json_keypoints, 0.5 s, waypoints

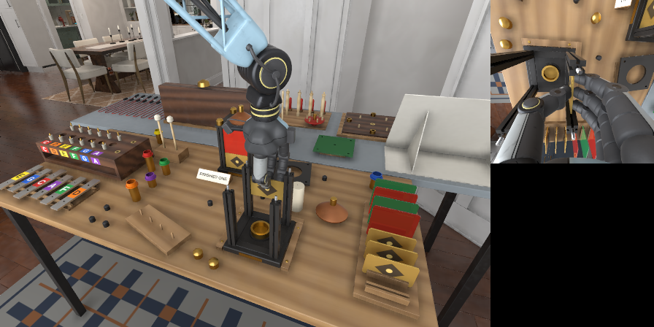R 635 -255 157, 11 -1 -99, 99 -12 11, 0, tips 0 -11 175, 30 9 178, 0 9 178, -30 9 178. Base. Camera 99 -362 541, 81 25 -53, 27 -96 -4
{"arm": {"points": [622.2, -254.6, 276.1, 625.3, -254.0, 155.7, 645.0, -256.5, 157.9], "thumb": [0.0, -11.4, 175.5], "index": [30.3, 9.2, 177.8], "middle": [0.0, 9.4, 177.8], "ring": [-30.3, 9.4, 177.7]}, "base": [0.0, 0.0, 0.000]}

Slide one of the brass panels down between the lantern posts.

{"arm": {"points": [621.6, -254.0, 202.7, 625.1, -253.6, 82.3, 644.8, -256.1, 84.5], "thumb": [0.0, 2.1, 169.5], "index": [30.3, 0.7, 174.3], "middle": [0.0, 1.8, 174.8], "ring": [-30.3, 1.8, 174.5]}, "base": [-0.2, 0.0, 0.000]}
